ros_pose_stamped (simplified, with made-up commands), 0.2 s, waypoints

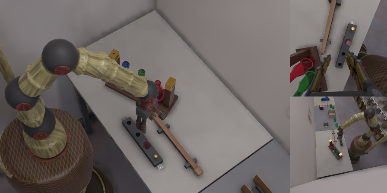R 456 -45 146, 0 1 -100, -82 -57 0, 56. Base. Camera 178 -769 1756, 17 46 -87, 95 -33 1
pose: {position: {x: 0.4555, y: -0.0451, z: 0.1460}, orientation: {x: -0.886, y: 0.463, z: 0.002, w: 0.003}}
gripper: {position: 0.0558}
base: {forward: 0.0000, left: 0.0000, turn_left: 0.000}

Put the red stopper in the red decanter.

pose: {position: {x: 0.4441, y: -0.0886, z: 0.1176}, orientation: {x: -0.881, y: 0.474, z: 0.001, w: 0.000}}
base: {forward: 0.0002, left: -0.0002, turn_left: 0.000}
